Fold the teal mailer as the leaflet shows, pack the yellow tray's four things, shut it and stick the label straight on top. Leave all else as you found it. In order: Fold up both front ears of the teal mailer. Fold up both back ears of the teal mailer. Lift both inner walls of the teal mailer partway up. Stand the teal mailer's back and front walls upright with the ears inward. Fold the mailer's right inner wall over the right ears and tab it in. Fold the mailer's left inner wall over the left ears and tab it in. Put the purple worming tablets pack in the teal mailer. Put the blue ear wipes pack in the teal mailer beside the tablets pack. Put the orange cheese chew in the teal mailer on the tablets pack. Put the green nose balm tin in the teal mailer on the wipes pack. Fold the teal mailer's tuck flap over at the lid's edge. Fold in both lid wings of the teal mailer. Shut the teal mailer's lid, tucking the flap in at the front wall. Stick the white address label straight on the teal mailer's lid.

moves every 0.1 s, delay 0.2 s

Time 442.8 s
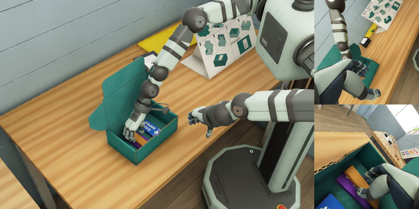C544 R479742453500600499433500426025t513519605i517556606m504556605r489556602e535649510 L538702429498600504546505412055t512494604i518427605m503427605r490427602e599619372

R502494502t500500499i500501500m500501500r500502500
R502472502500499500500t500497500i500504500m500504500r500504500
R502450503500500500500t500493500i500508500m500508500r500508500
R509446508500504501500t500490501i500510500m500511500r500511500
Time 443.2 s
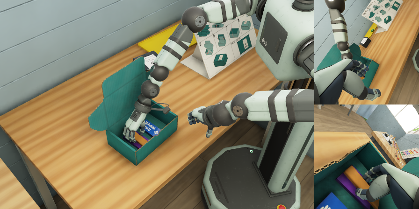C544 R479740454501600499433500426028t513517604i517558606m504558606r489558602e534644511 L537702429498600504546505412055t512494604i518427605m503427605r490427602e599619372

R519456515501509500500t500489500i500511500m500512500r501512500
R531471526501516500500t500489500i500511500m500512500r501512500
R540485535501521500500t500489500i500512500m500511500r501512500
R547493540501525500500t500489500i500512500m500511500r500511500e508471510
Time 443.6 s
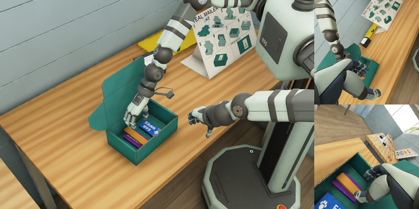C544 R484720458500600500426500432050t513507605i517570606m504570606r489570602e536621515 L538702429498600504546505412055t512494604i518427605m503427605r490427602e600619372

R550496542500526500500t500489499i500511499m500511499r500511500e509477506
R550497542500527500500t500489498i500510498m500512499r500509500e511482497
R549497543501527499500t500490497i500509497m500511498r500511498
R545497544501529499500t500494497
